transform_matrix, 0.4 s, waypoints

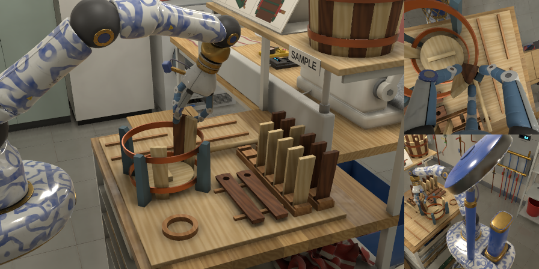R 528 72 1050, -37 26 -89, 70 71 -8, 41, tips 0 -29 146, 21 12 147, -28 17 146. Base. Camera 171 -1031 1565, 31 84 -44, 93 -36 -2
matrix: -0.618 0.695 -0.367 0.528 0.649 0.714 0.260 0.072 0.444 -0.078 -0.893 1.050; gripper: 0.041; thumb: 0.000 -0.029 0.146; index: 0.021 0.012 0.147; middle: -0.028 0.017 0.146
base: 0.000 0.000 0.000

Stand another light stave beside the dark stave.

matrix: -0.494 0.810 -0.317 0.541 0.753 0.581 0.308 0.064 0.434 -0.086 -0.897 1.070; gripper: 0.035; thumb: 0.000 -0.026 0.147; middle: -0.022 0.013 0.147
